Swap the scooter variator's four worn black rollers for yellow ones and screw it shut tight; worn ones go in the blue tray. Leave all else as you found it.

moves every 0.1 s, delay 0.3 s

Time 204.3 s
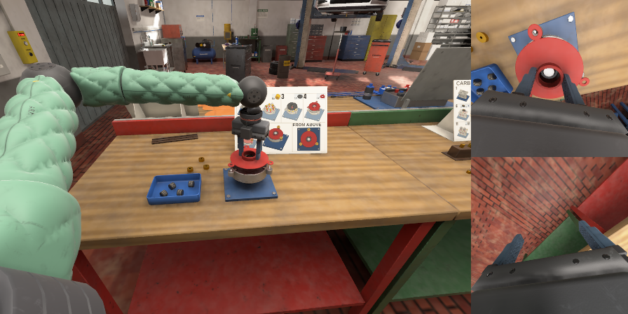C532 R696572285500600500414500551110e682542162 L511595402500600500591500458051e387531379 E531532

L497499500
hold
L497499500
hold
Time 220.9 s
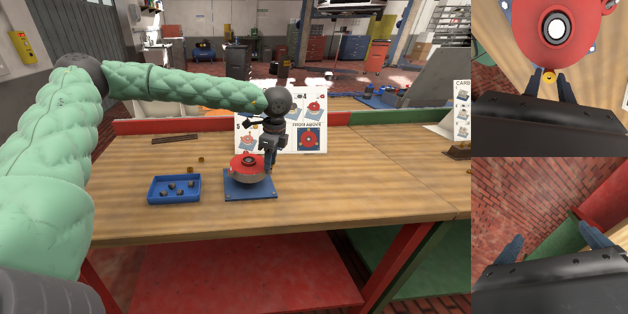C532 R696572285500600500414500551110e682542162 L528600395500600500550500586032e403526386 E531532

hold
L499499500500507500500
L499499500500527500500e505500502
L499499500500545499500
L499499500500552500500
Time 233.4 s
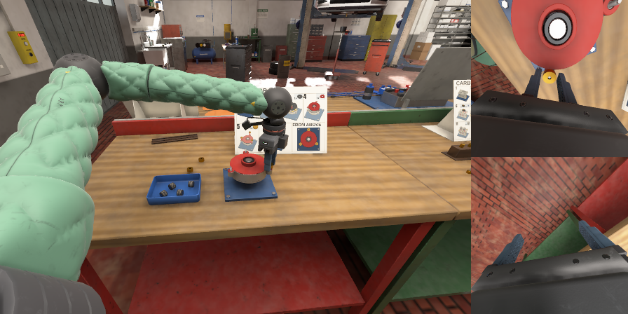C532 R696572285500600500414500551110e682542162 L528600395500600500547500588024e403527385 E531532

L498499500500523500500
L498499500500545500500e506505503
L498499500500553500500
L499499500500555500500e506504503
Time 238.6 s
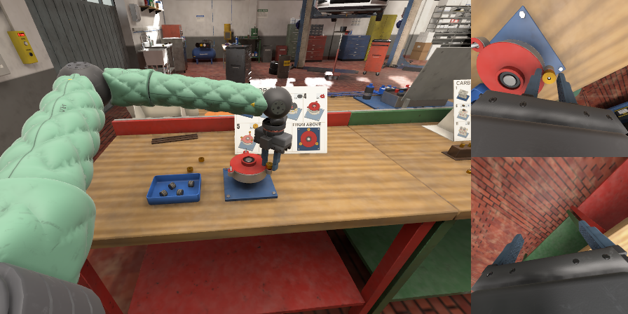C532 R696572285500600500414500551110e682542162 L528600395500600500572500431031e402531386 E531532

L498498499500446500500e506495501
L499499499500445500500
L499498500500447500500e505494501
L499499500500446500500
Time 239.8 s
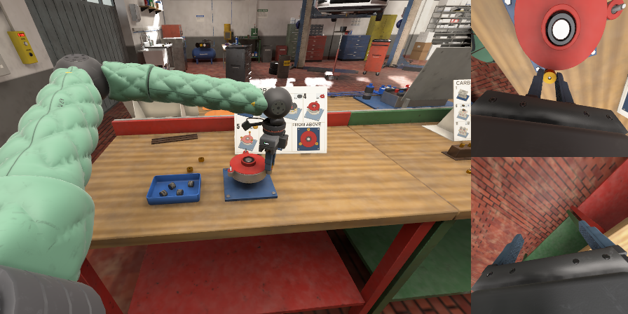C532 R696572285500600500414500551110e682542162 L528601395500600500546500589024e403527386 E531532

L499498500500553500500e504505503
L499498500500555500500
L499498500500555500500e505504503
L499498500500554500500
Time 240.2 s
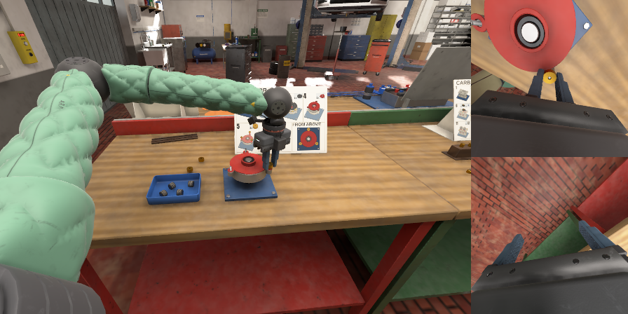C532 R696571285500600500414500551110e682542162 L528600395500600500586500551024e402528386 E531532

L499498500500554500500
L499498500500555500500e505506503
L499498500500554500500
L499498500500554500500e506505503
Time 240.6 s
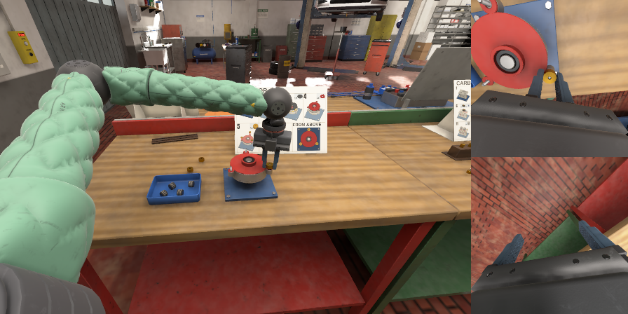C532 R696572285500600500414500551110e682542162 L528601394500600500593500462024e402530386 E531532

L500498500500554500500
L500498500500555500500e506505503
L500498500500553500500
L500498500500555500500e506504503
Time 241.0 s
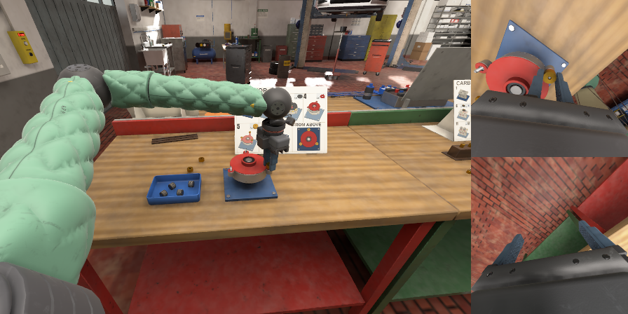C532 R696572285500600500414500551110e682543162 L528601395500600500535500406024e402533386 E531532

L500498499500554500500
L500498499499555500500
L500498499499554500500e505506503
L500498499499553500500
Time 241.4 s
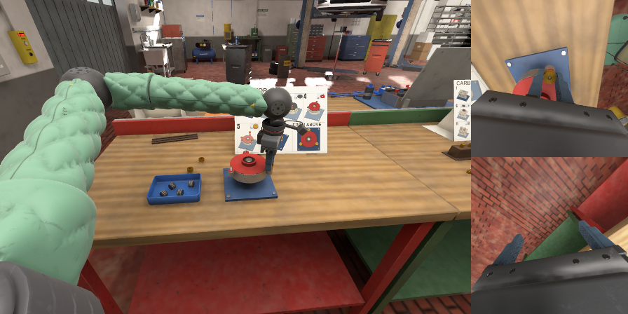C532 R696572285500600500414500551110e682543162 L528601395500600500456500410024e402535387 E531532

L500498499500554500500e504502502
L499498499499555500500
L499498499499555500500
L499498499500553500500e506505503
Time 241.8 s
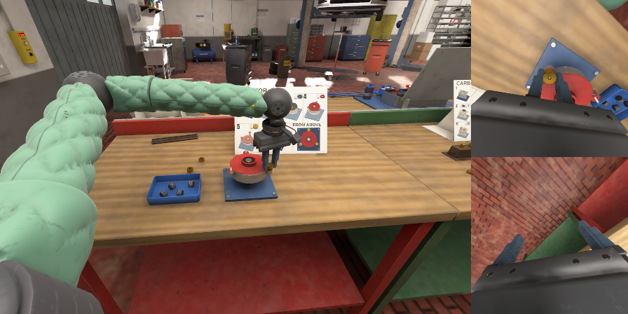C532 R696572285500600500414500551110e682543162 L528601395499600500408500461023e402537387 E531532

L499499499500554500500
L499499499500550500500e504502502
L499499499500540500500
L499499500500526500500
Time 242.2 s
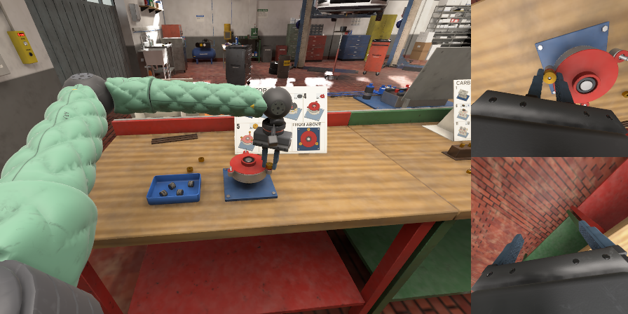C532 R696572285500600500414500551110e682543162 L528601395500600500412500548024e402538387 E531532

L499499500500513500500
hold
L499499499500502499500
hold
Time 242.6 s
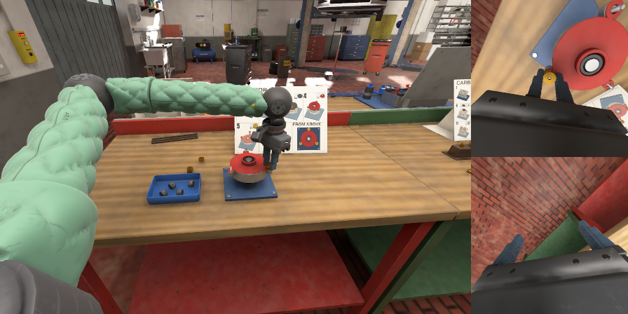C532 R696571285500600500414500551110e682542162 L528600395499600500446500584024e402538387 E531532

L499499499500501500500
hold
L499499499500504500500
L499499499500515500500
L499499499500524500500
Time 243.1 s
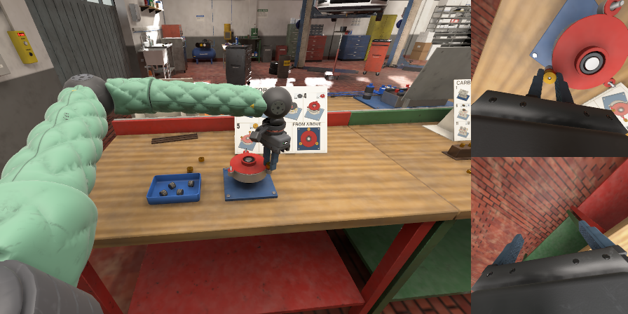C532 R696571285500600500414500551110e682542162 L528600395500600500448500585023e402539387 E531532

L499499499500518500500
hold
hold
L499499499500501500512
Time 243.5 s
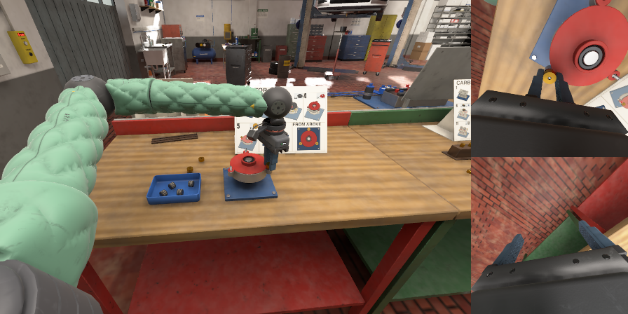C532 R696571285500600500414500551110e682542162 L528600395500600500464500593024e402539387 E531532

hold
hold
hold
L498498500
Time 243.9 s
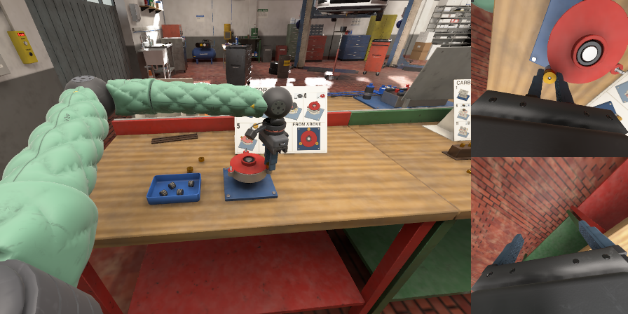C532 R696571285500600500414500551110e682542162 L528600395500600500470499595024e402540387 E531532

L498494500500496499500e504496501
L498487500500489499506
L496479501500475500500
L492475502500458500500e499490498
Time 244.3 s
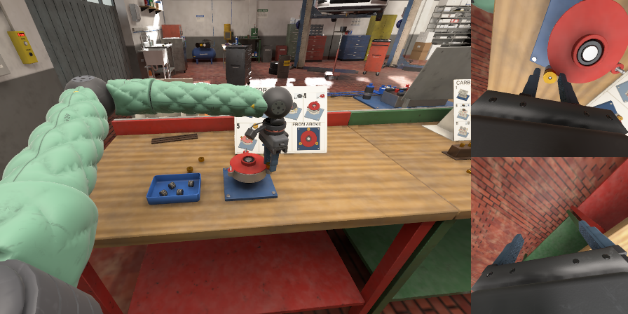C532 R696571285500600500414500551110e682542162 L528600395500600500469500595036e402540388 E531532

L483478505500448500500e490492495
L471489509500445500500e479497491
L458497514500445500500e470502487
L448499518500445500500e460505482
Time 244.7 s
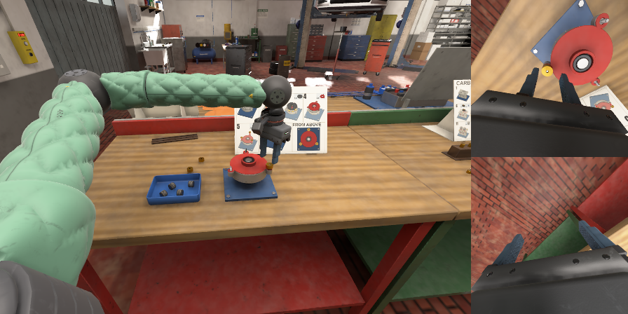C532 R696572285500600500414500551110e682542162 L526592395500600501429500571042e400536386 E531532

L444499520500445499500e458508479
L443499520500445500500e459511478
L441499520500444500500e461510476
L442500520500444500500
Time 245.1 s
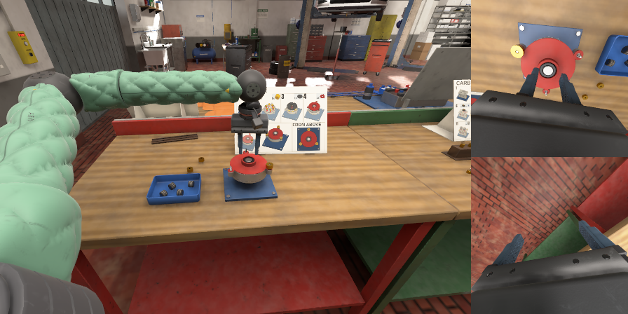C532 R696571285500600500414500551110e682542162 L507590402500600500400500496042e385536380 E531532

L439509521500442500500
L441523521500445500500
L445537519500446501500
L451548517500446501500e479514481
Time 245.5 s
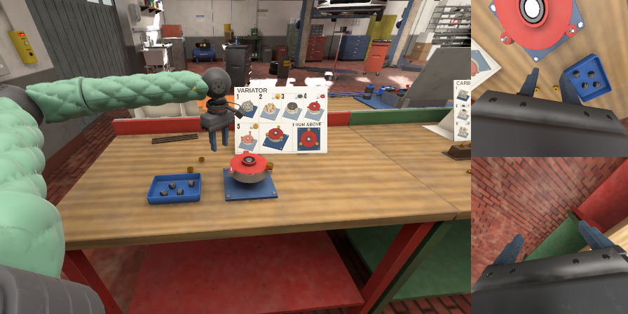C532 R696571285500600500414500551110e682542162 L482591411500600500438500421042e366540368 E531532

L460549514500450500500
L472536510501459500500
L482524505501472501500
L493510501501488500500
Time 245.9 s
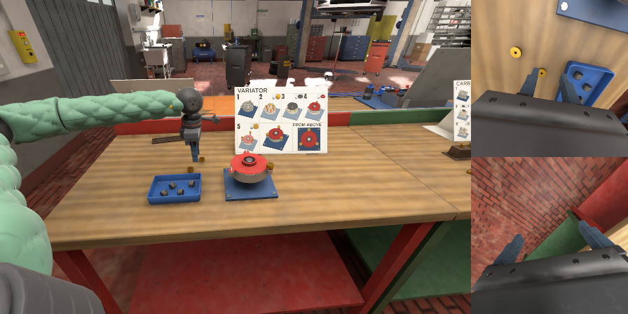C532 R697571286500600500414500551110e683542162 L460609420500600499516499401042e352549356 E531532

hold
L500499499
hold
hold
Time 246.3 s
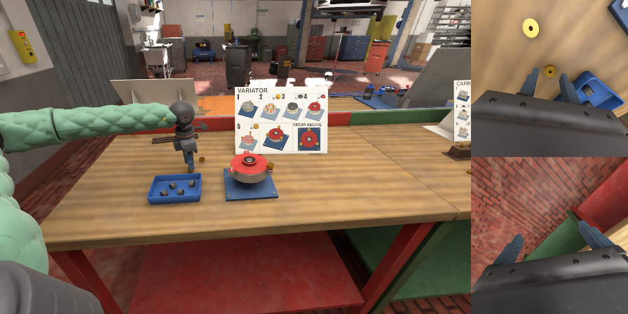C532 R697571286500600500414500551110e683542162 L454618422500600500548500412042e348552352 E531532

hold
hold
hold
L501498498
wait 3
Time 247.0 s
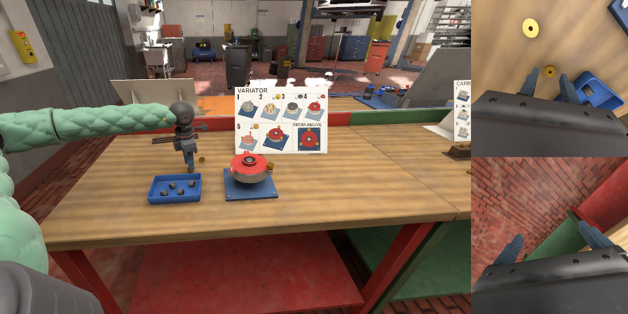C532 R697571286500600500414500551110e683542162 L454618422500600500548500412042e348552352 E531532

L500506499
L501514499
L501513499
L500507499500500500460
L499502499500500500460
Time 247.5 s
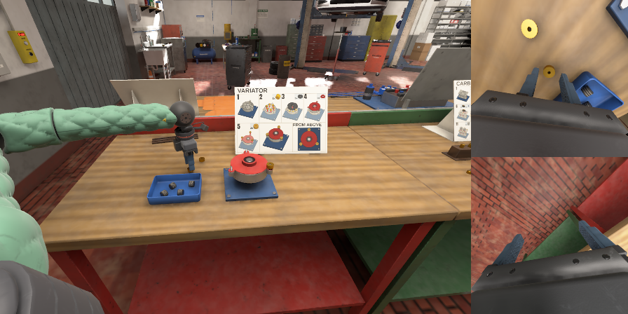C532 R697571286500600500414500551110e683542162 L454618422500600500548500412042e348552352 E531532

L499500499500500500460
L499499499500500500466
hold
hold
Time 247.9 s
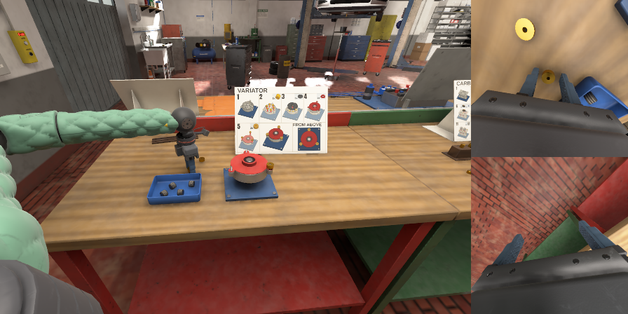C532 R697571286500600500414500551110e683542162 L454624422500600500548500412034e349553353 E531532

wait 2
L500491499500494500500
L501481499500485500500
L506464500500470500500
L512450499500456500500e510487510
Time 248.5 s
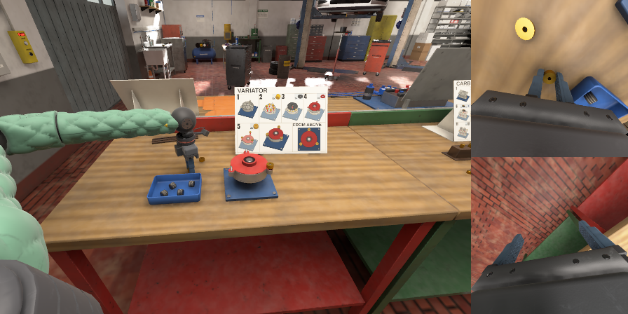C532 R697571286500600500414500551110e683542162 L454623422500600500549500413024e349553353 E531532

L523444499500451500500e517482517
L533447499500453501500e525480524
L543457499500453501500e535479531
L549471499500455500500e539480532
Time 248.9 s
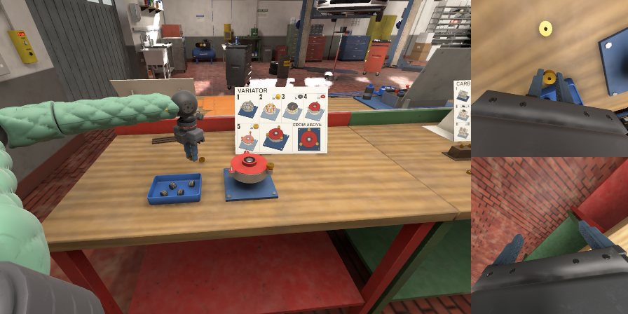C532 R697571286500600500414500551110e683543162 L458607422500600500585500448024e350551354 E531532

L552482499500455500500e542480532
L554490499500453500500
L553497499500453499500
L550504499501452499500
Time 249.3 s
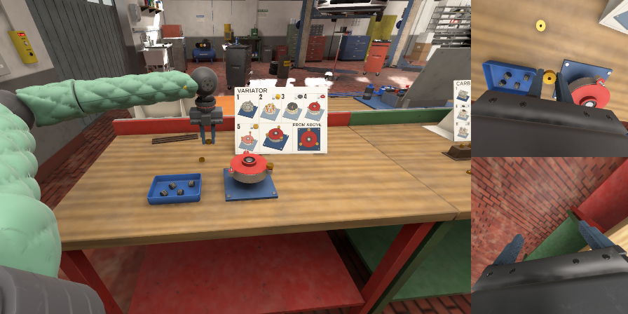C532 R697572286500600500414500551110e683542162 L478591422500600500599500515024e362542364 E531532

L545508499501450500500e543490524
L534511499500453500500e535492518
L523510499500459499500e526497513
L510508499500475499500e516501508
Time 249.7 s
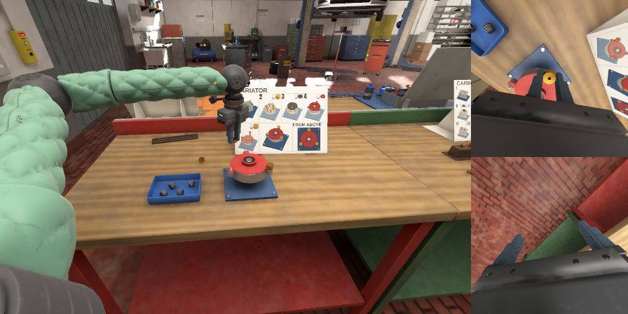C532 R696572285500600500414500551110e682542162 L500591422499600500564500577024e379536376 E531532

L501503500
hold
hold
hold
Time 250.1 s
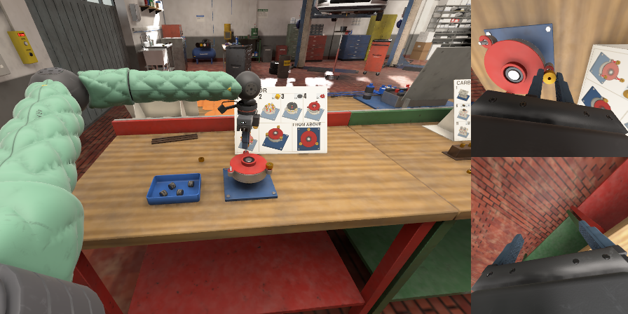C532 R696572285500600500414500551110e682542162 L509595421500600500521500598024e388534381 E531532

hold
hold
hold
L497499499
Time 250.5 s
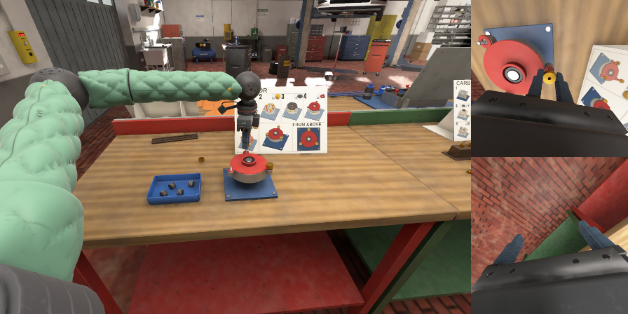C532 R696571285500600500414500551110e682542162 L509595422500600500521500598024e389534381 E531532

hold
hold
hold
L499500500
L499502500
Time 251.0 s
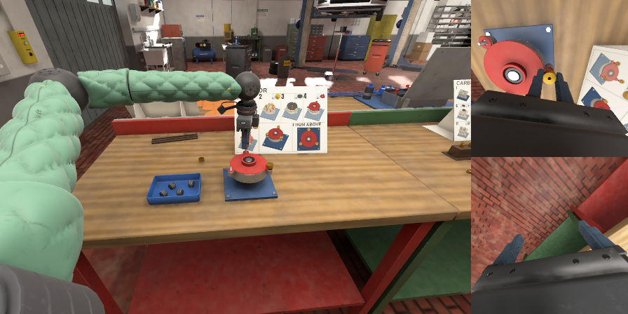C532 R696571285500600500414500551110e682542162 L509596421500600500521500598024e388534381 E531532

L499503500
L498503500
L498504500
L498505499
L498499500
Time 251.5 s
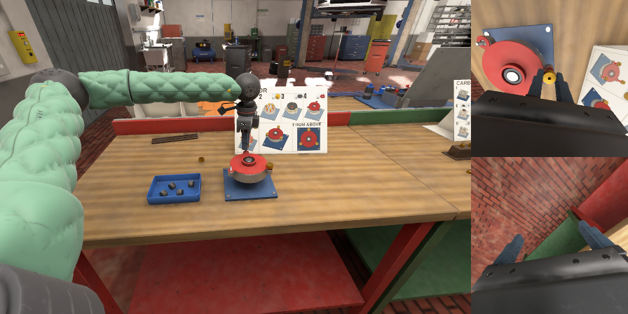C532 R696572285500600500414500551110e682542162 L509597422500600500521500598024e389534381 E531532

hold
hold
hold
hold
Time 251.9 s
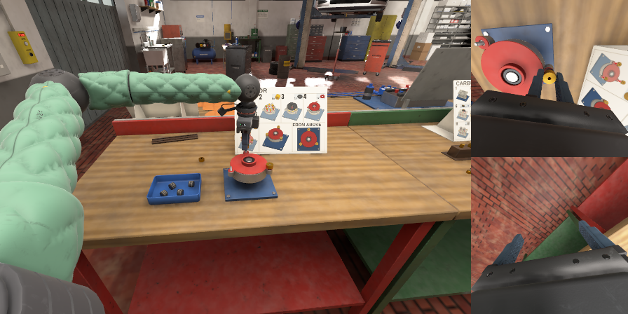C532 R696572285500600500414500551110e682542162 L509597422500600500521500598024e389535381 E531532

hold
hold
L498500499
L498501499
L498502499
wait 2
L498503499
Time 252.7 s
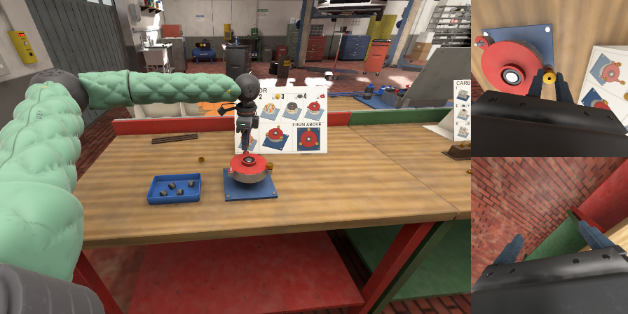C532 R696572285500600500414500551110e682543162 L509597422500600500521500598024e388535381 E531532

hold
L499502500
L499502499
hold
L498502498
hold
L497503498
L497502499
L496502500
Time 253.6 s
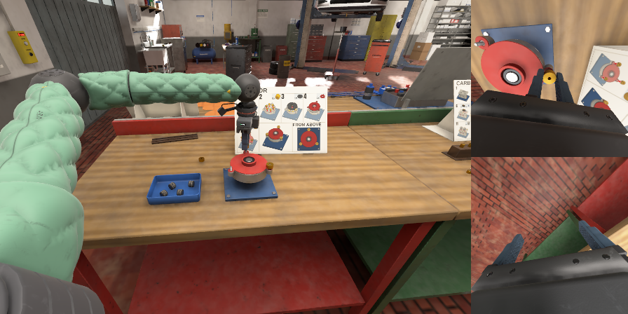C532 R696572285500600500414500551110e682542162 L509597422500600500521500598024e388535381 E531532

L497502500
L498502501
L498503502
L499503502
L500502501
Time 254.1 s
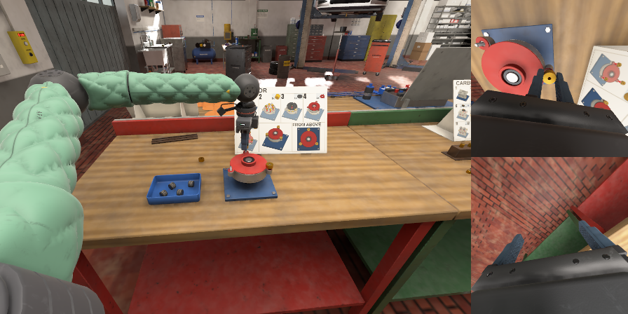C532 R696571285500600500414500551110e682542162 L508597422500600500521500598024e388535381 E531532

L501502500
L501503499
L501503498
L500502497
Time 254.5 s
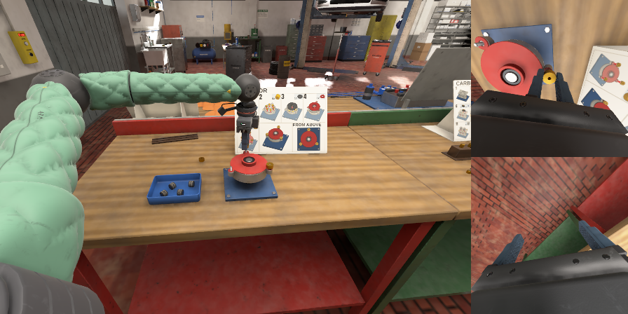C532 R696571286500600500414500551110e682542163 L509597422500600500521500598024e389535381 E531532

L500502496
L499502496
L498501498
L497499500
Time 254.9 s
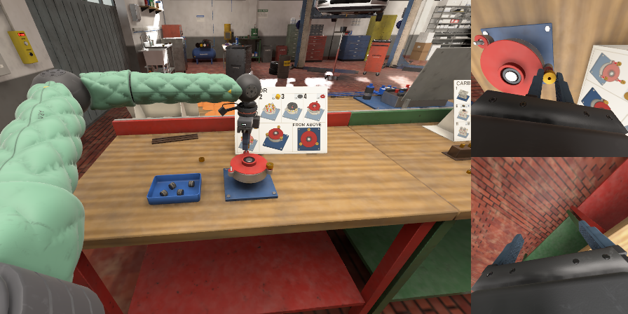C532 R696572285500600500414500551110e682542162 L509597422500600500521500598024e389535381 E531532

L497500500
L498501500
L498502500
L499503500
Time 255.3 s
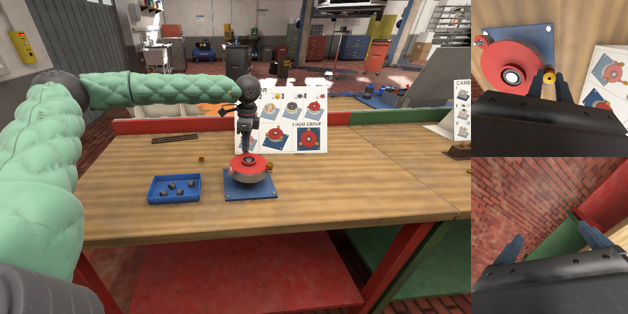C532 R696571285500600500414500551110e682542162 L509598421500600500521500598024e389535381 E531532

L499503500
L498502499
L498502500
L498503500
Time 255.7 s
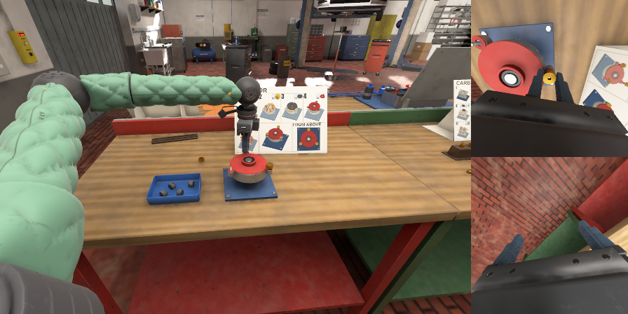C532 R696571285500600500414500551110e682542162 L509599421500600500521500598024e389536381 E531532

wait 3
L499502499
hold
L499499500
hold
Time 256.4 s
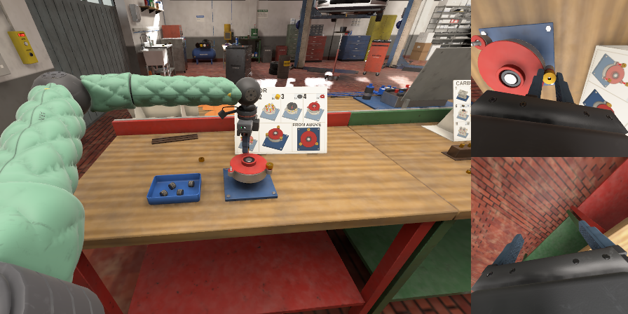C532 R696572286500600500414500551110e682542163 L509599422500600500521500598024e389536382 E531532

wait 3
L498499500500523500500
L497500501500545500500
L497500501500552499500e503503502
L497500501500554500500
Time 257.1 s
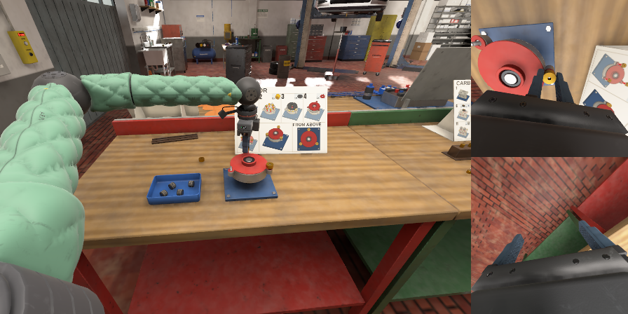C532 R696571285500600500414500551110e682542162 L509599421500600500521500598024e389536381 E531532

L498500501501554500500
L498500501501555500500e505503503
L498500501501554500500
L498500501501554500500
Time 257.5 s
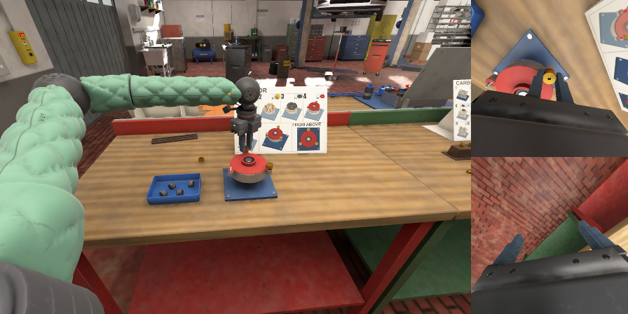C532 R696572285500600500414500551110e682542162 L509599422500600500575500566024e388537382 E531532

L498499501500555500500e505503503
L498499501500553500500
L498500501501553499500
L498500501501555499500e503502502
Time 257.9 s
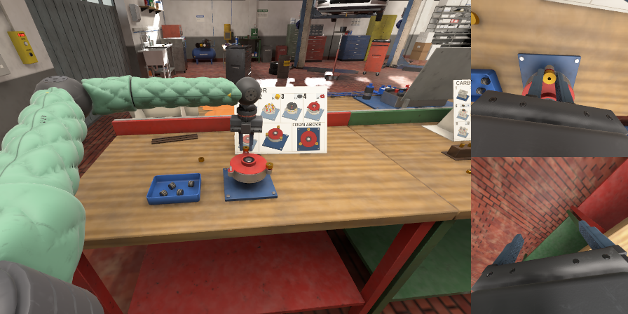C532 R696571285500600500414500551110e682542162 L509599422500600500600500490024e388539382 E531532

L497500501500553500500
L497500500500553500500
L497499500501555500500e506503503
L497499500501555500500
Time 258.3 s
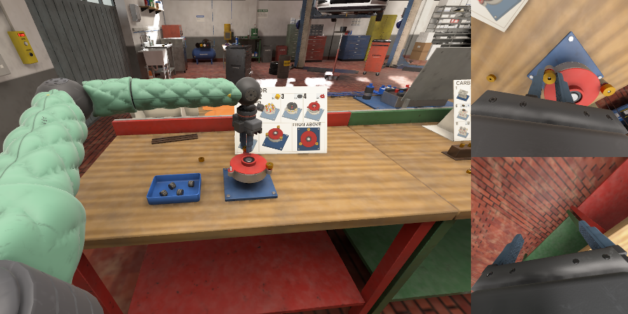C532 R696571285500600500414500551110e682542162 L509600422500600500552500415024e388540382 E531532

L497499500500554500500
L497499500500554500500e506501503
L497499500501554500500
L497500500501553500500
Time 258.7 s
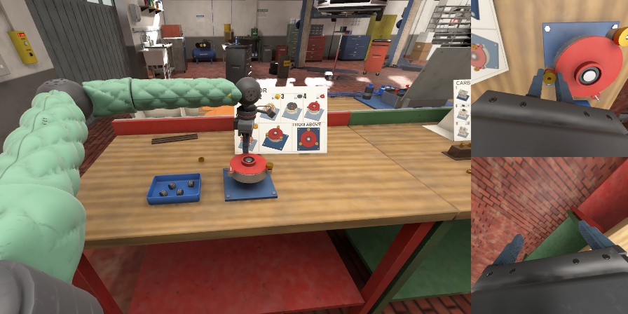C532 R696572285500600500414500551110e682542162 L509599421500600500474500403024e388541382 E531532

L497499501500554500500e505503503
L497499501500554500500
L497499501501554500500
L497499501501555500500e503504502
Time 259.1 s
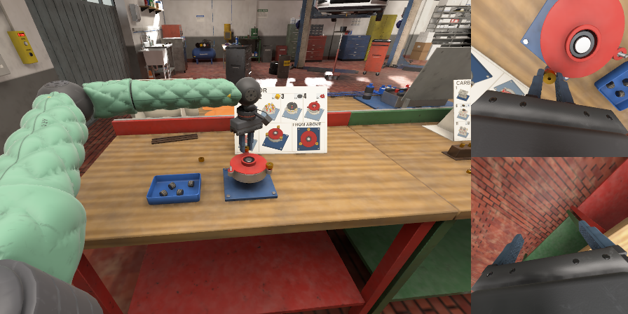C532 R696571285500600500414500551110e682542162 L509599421500600500417500444024e388542382 E531532

L497499501500553500500
L497499501500554500510e506501503
L497500501500540500508
L497500500500517500500
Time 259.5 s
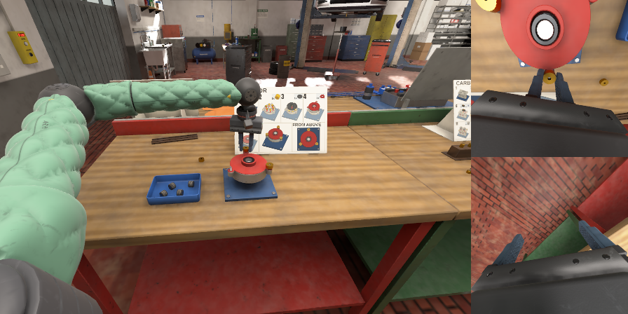C532 R696572285500600500414500551110e682543162 L509600421500600500402500521024e388543382 E531532

L499499499500490500500
L500498499500465500500
L500498500500450500500e506499503
L499499500501446500500
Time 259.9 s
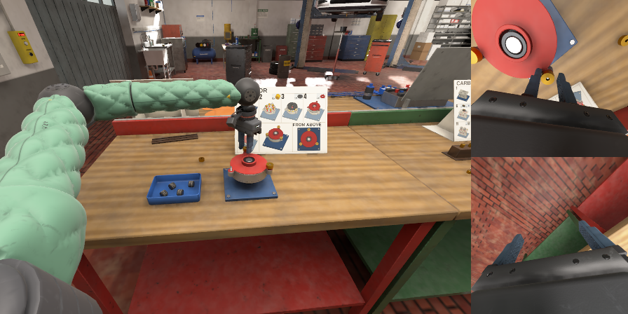C532 R696571285500600500414500551110e682542162 L509600421500600500436500577032e388543382 E531532

L499499500501446500500e504498502
L498499499500446499500
L498498500500445499500e505497502
L499499500500447500500
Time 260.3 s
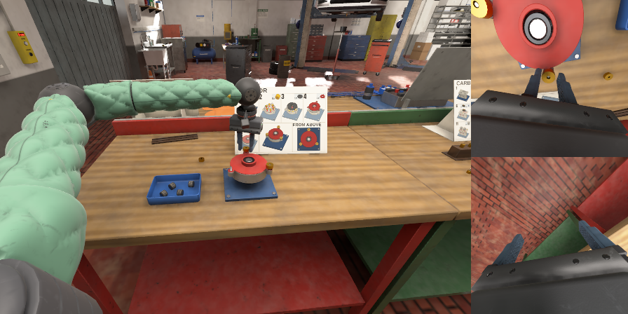C532 R696572285500600500414500551110e682542162 L509600422500600500403500522032e388543382 E531532

L499499500500447500500
L499499499500446499500e505497502
L498499499500446499500
L498498499500447500500
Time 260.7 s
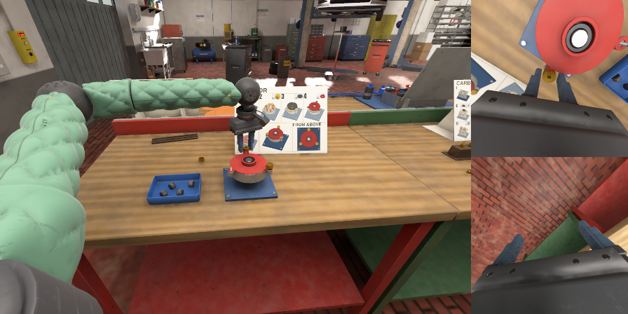C532 R696571285500600500414500551110e682542162 L509600422500600500417500445032e388542382 E531532

L499499500500446500500
L499499500500446500500e507497503
L498500500500447500500
L498498499500446499500
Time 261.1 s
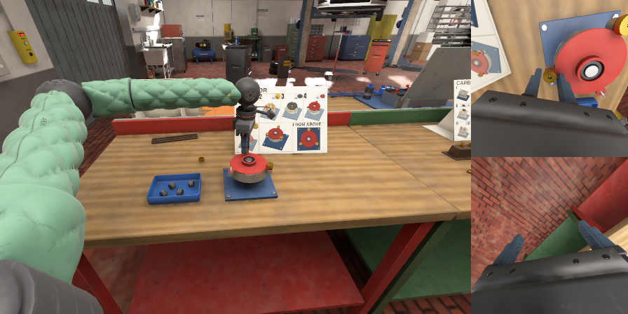C532 R696571285500600500414500551110e682542162 L509600421500600500474500403032e388541382 E531532

L498499499500446499500e505497502
L499499500500446500500
L499498500500446500500
L499499499500447500500e506500503
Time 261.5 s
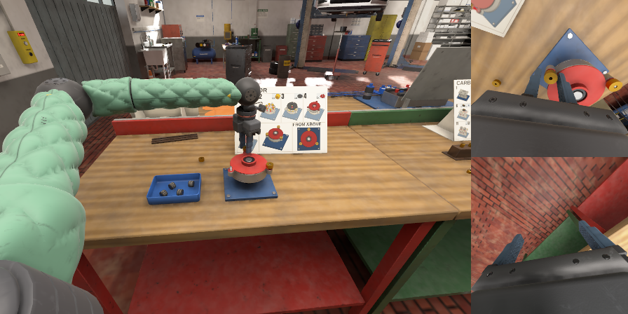C532 R696571285500600500414500551110e682542162 L509600422500600500552500414032e388540381 E531532

L499499499500447500500
L499499500500446500500e507497503
L498499500500446500500
L498498500500447500500e505496502
